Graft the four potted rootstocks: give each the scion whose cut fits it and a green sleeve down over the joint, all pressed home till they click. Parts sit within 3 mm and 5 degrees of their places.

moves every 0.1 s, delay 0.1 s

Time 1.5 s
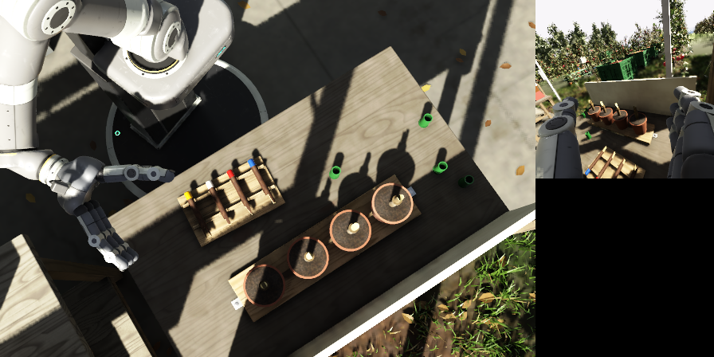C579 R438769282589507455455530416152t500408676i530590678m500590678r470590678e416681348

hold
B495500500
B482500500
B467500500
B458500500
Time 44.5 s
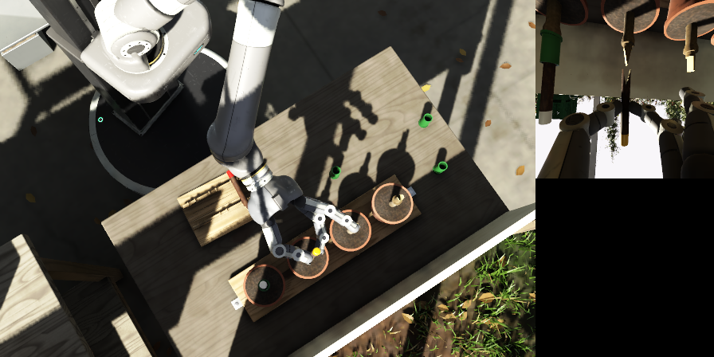C579 R519794268558536427579500562007t500485675i530598675m500515677r470595676e493736411

hold
R498505500500500499500
R498510500
R499513500500499499500
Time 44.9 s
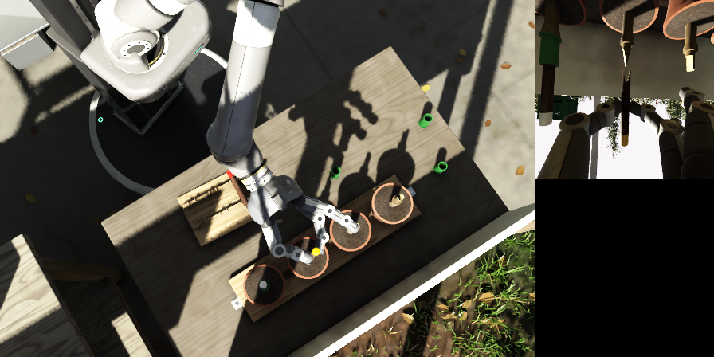C579 R519795268558536427579500562007t500485675i530598675m500515677r470595676e493736411

R499514500
R499514500
R500513500
R500510500
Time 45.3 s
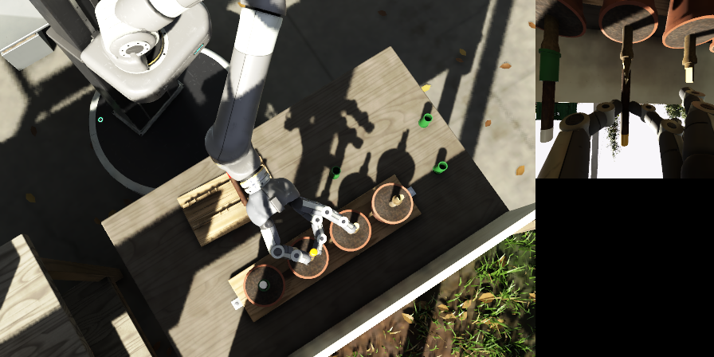C579 R519800268559535427578499562007t500485675i530598675m500515677r470595676e495738408

R500508500
R500510501
R501512500
hold
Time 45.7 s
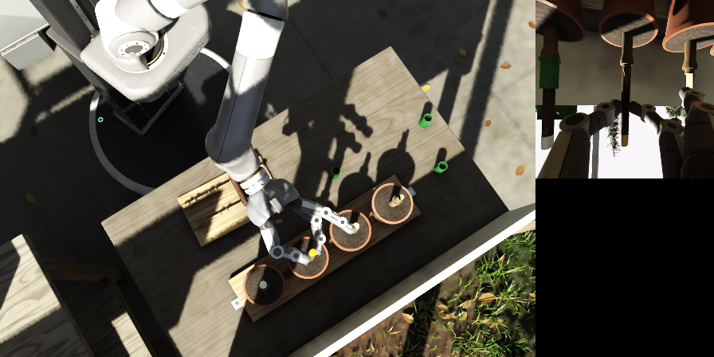C579 R519803268559534427578499562007t500485674i530598675m500515677r470595676e497740407

hold
R500507501
R500504501
R500503501
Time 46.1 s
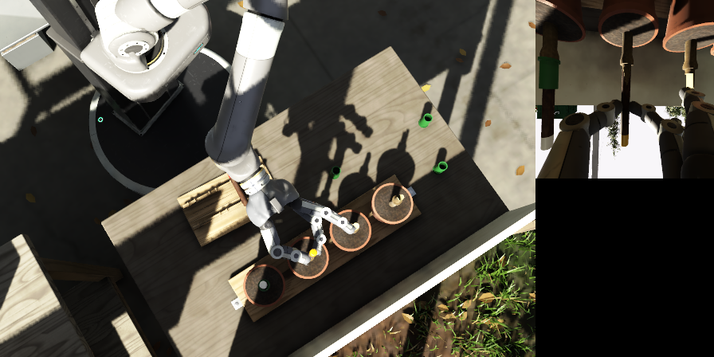C579 R518803268559534427578499562007t500485674i530598675m500515677r470595676e497739407

hold
hold
R500502501t500516493m500475488
R500501501t500499500m500499500e501503502
R499500501t500499500m500501500e501502503
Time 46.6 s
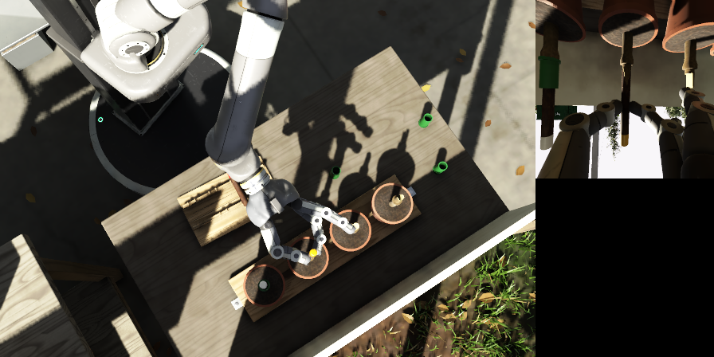C579 R518803268559535427578499562008t500485674i530598675m500515677r470595676e496739407

R498499503500500501500t500498500m500502500
R495497508497497507500t500497500m500503500
R492494513493494514500t500491500i500508496m500507500r500509496
R492492517490491521500t500486500i500515491m500512500r500519490
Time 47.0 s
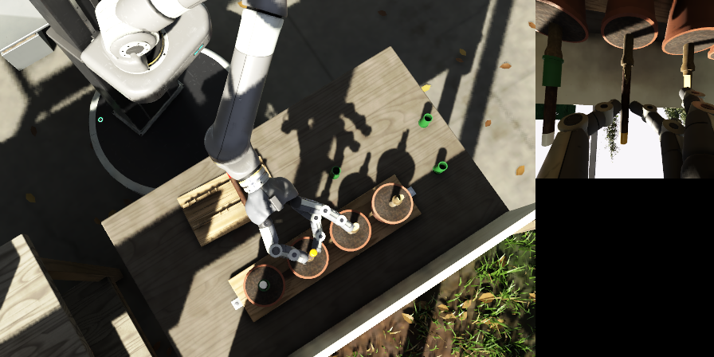C579 R517803270558536427577504564013t500482675i530598675m500518677r470595676e496740410

R493492519488488526500t500488501i500515490r500519489
R497494522487486528500t500492501i500513491m500507501r500514490e506522527
R501497523487485529500t500496501i500513490r500510492e507527527
R506500524487483529500i500510492r500510492e507529526
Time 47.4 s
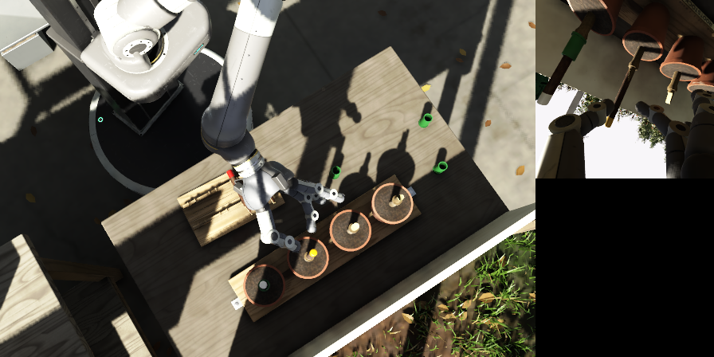C579 R514799279556545431556541572037t500469676i530613666m500529678r470614666e497746421

R508503525488482529500i500507494
R510506525488482528500t500499500r500504496
R513509526488481527500
R514513526489480527500r500501499
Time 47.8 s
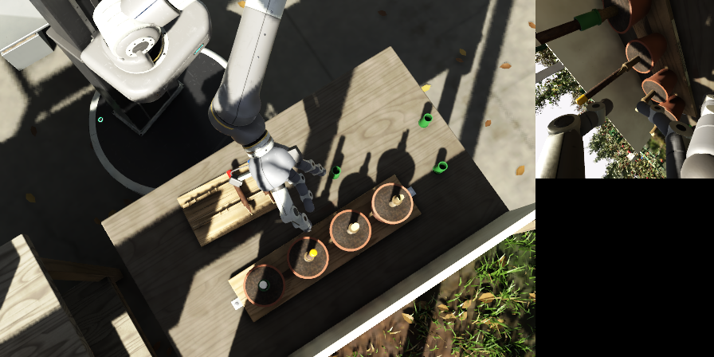C579 R518801290551556435511571570040t500468676i530624658m500531678r470624658e500759432

R515516526490479526500e502532518
R516518526490478525500
R516521525490477525500
R516523525491476525500
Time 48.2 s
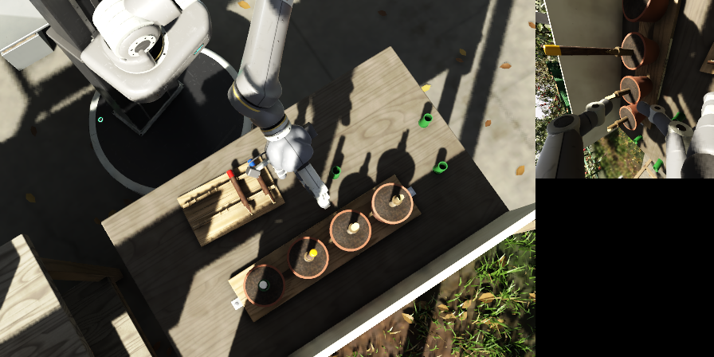C579 R524808302546566441460575552040t500467676i530624657m500531678r470625657e500773441

R516525524492475524500
R516527522492475523500
R515528521493474523500e500528506
R515528519494473522500
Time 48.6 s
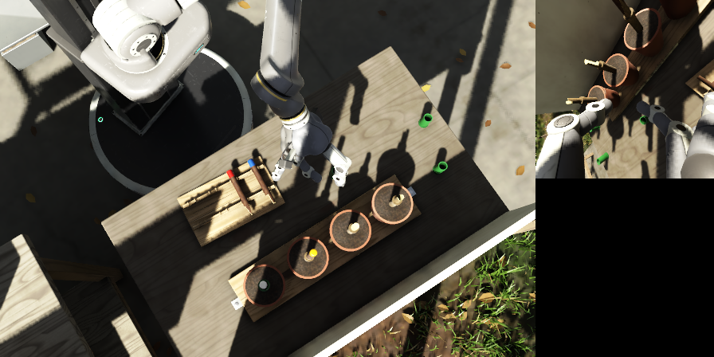C579 R531819312540575447420557519040t500467676i530624657m500531678r470625657e499785446

R513528517494473521500
R511526514494473520500
R509524512495473519500
R506520507496475517500e504514493
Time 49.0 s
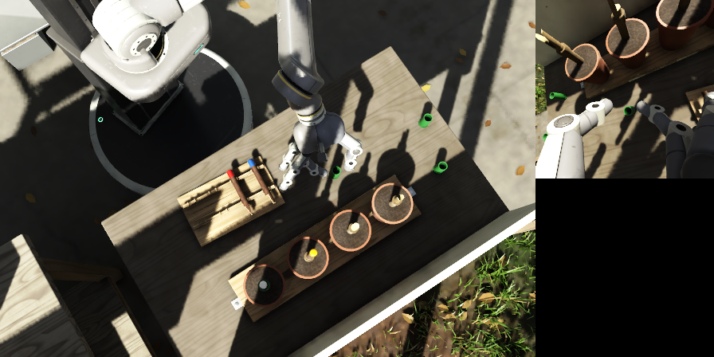C579 R537831320534583455406526478040t500467676i530624657m500531678r470625657e499796447

R504515504497478514500e505512491
R502510502498482511500
R501507500499486508500
R500504500500492505500
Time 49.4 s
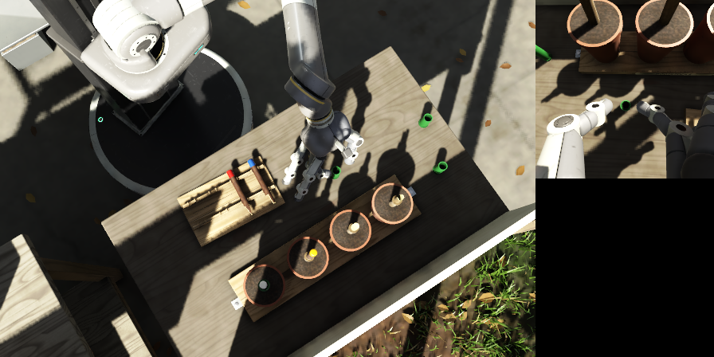C579 R539839323529588461416503446040t500467676i530624657m500531678r470625657e501801444

hold
hold
hold
R499510498500501499500t500505500m500495500
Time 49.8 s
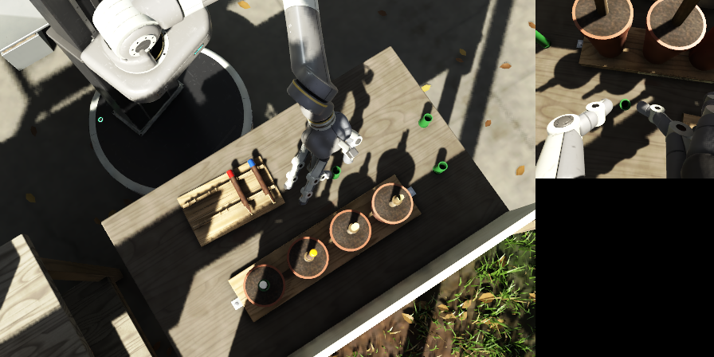C579 R539840323527589463420500440040t500467676i530624657m500531678r470625657e502801443

R499520496m500494500
R499522497t500505500m500494500
R500518499t500505500m500494500
R499513501t500505500m500494500
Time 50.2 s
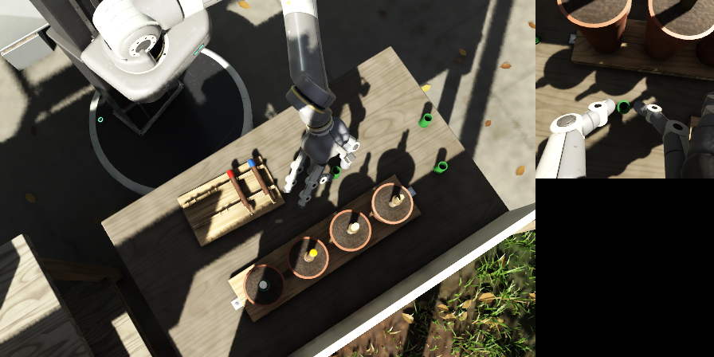C579 R539848322528589463420500440030t500472676i530624657m500525678r470625657e501805443

R500508500t500505500m500494500
R500504500t500505500m500494500
Rt500505500m500494500
Rt500506498i500499501m500489496r500499501
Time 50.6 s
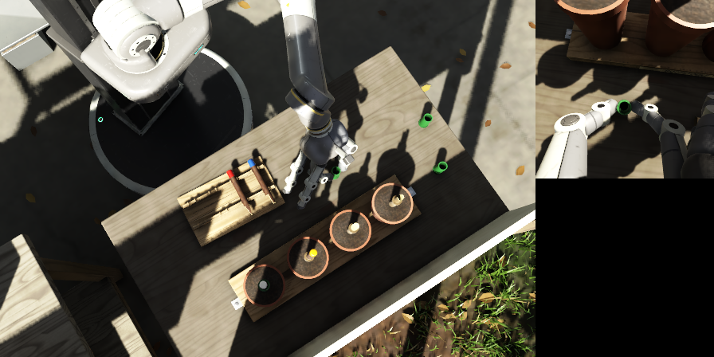C579 R539851322528589463420500440020t500477676i530624657m500520679r470625657e501807443

Rt500519492i500494505m500471485r500495505
Rt500530484i500493506m500455472r500493506
Rt500533482i500492506m500453469r500492506
Rt500533483i500492506m500452470r500491507
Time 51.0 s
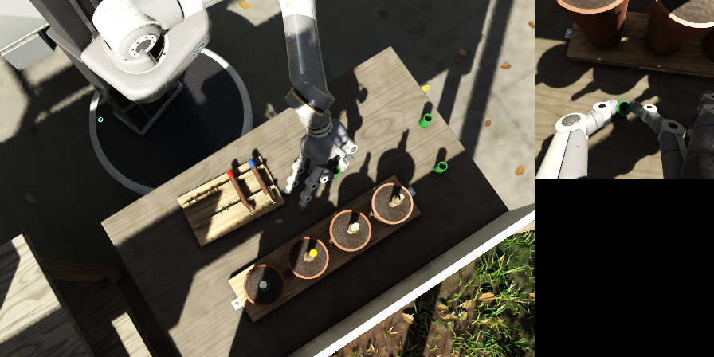C579 R539851322528589463420500440015t500479675i530619662m500517678r470618663e501807443

Ri500492506r500494504
R500497500i500492505m500452469r500497502e500503499
R499484498500503500500i500492505
R499469495501507501500i500492505r500502499
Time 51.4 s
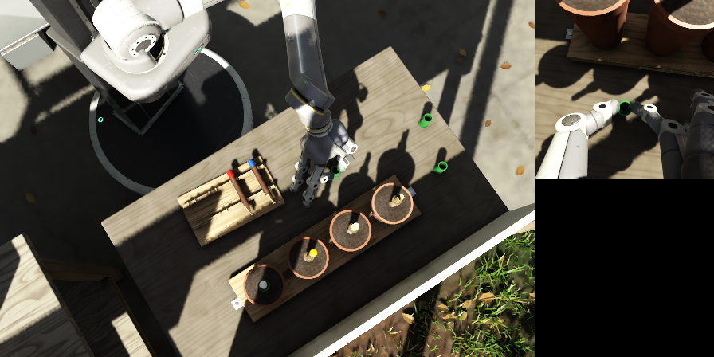C579 R539850322528589463419500441015t500479675i530609669m500518678r470606672e501807443

R497456490501509501500i500492505
R495449484501509501500i500492504e511470484
R493448480501509501500
R492448476500509501500
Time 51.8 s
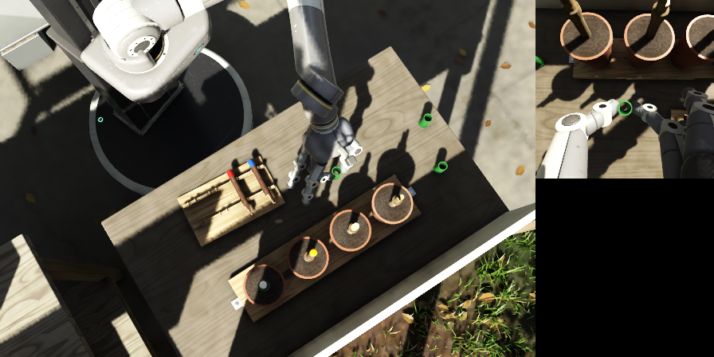C579 R537832318522589461413500451015t500479675i530601674m500518678r470608670e504796439

R492449474500508501500i500496502
R491450472500508501500e509470470
R491452470500509500500e508471466
R490453469500509500500e505470467
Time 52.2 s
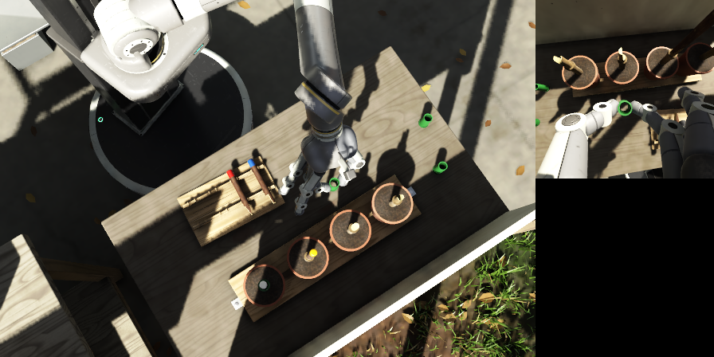C579 R533807305515590459407499464015t500479675i530595676m500518678r470608670e508782427

R489454467500508500500e503470465
R488456465499509500500
R488458462499510500500
R488461461499510501500
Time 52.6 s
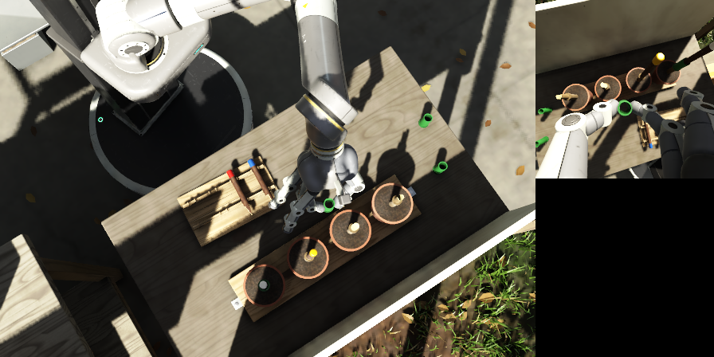C579 R528789292509590457403499476015t500479675i530594677m500518678r470608670e510768411

R487467459499512501500
R487475460498513500500
R491486470498510500500
R495496482498507500500
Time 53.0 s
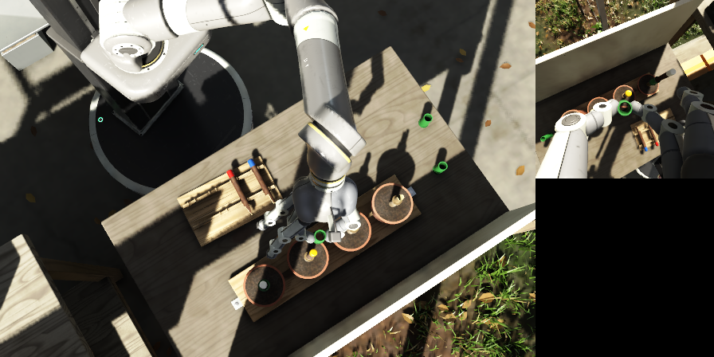C579 R522773272499589455400497496015t500479675i530594677m500518678r470608670e508758392

R497501490498505500500
R498503494499504500500e502507495
R498504495499503500500e503508496
R499504496499503500500
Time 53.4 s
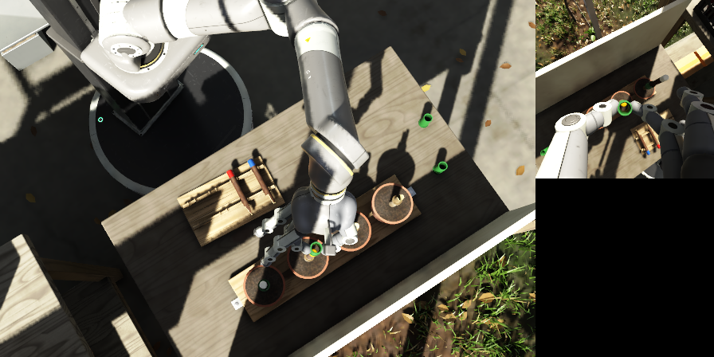C579 R520774268495589454400497503015t500479675i530594677m500518678r470608670e508758386

hold
R500501500
hold
hold
R500506500500500501500
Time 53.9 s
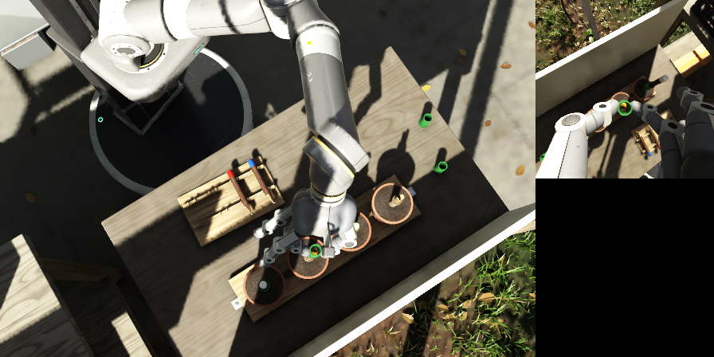C579 R520775267495589454400497506015t500479675i530594677m500518678r470608670e508760386

R501512500
R501518500500500501500
R500522500
R500531500
